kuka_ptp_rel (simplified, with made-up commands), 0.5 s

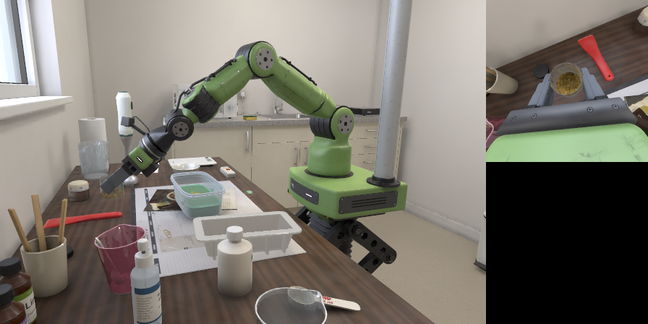R joints -11 52 2 82 20 -2 -163, 662 30 138, 74 -19 -65, -24 -97 1, 53. Torso joints 173. Camera 603 873 367, -31 -93 -22, -95 32 1

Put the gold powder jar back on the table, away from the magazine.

PTP_REL {A1 -4.36, A2 11.63, A3 -9.89, A4 -4.70, A5 -7.78, A6 -5.27, A7 5.81}
GRIP(50.5)
